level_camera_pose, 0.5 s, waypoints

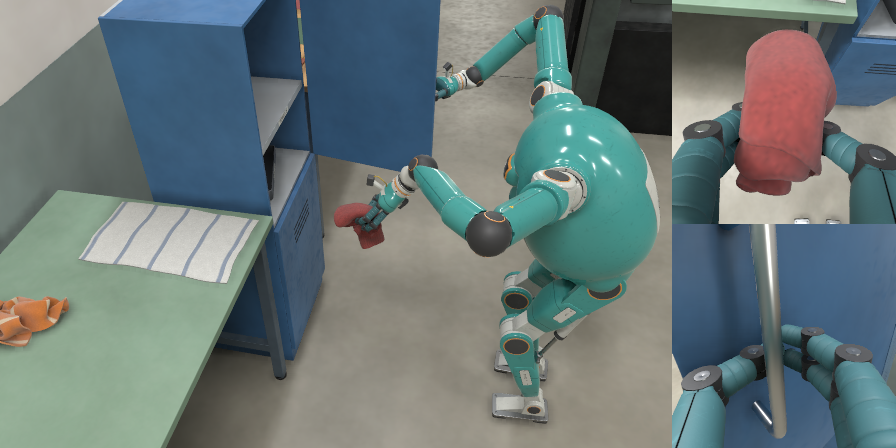R 217 1117 1914, -88 -1 -47, -47 -1 88, 0, tips 0 -8 143, 12 4 146, -12 4 147. L 16 1127 1305, -63 77 14, 23 0 97, 20, tips 0 21 146, 12 -13 148, -12 -20 147. Base. Camera 2128, -3 66 75, 100 5 0
R554779729412499453453499588000t500500500i500500500m500500500 L504782576437577514523500597020t500500500i500500500m500500500 B500500500

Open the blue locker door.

R557779738414499449449500586000t500515492i500488494m500488493 L504782576437577514523500597017t500499500i500502499m500500499
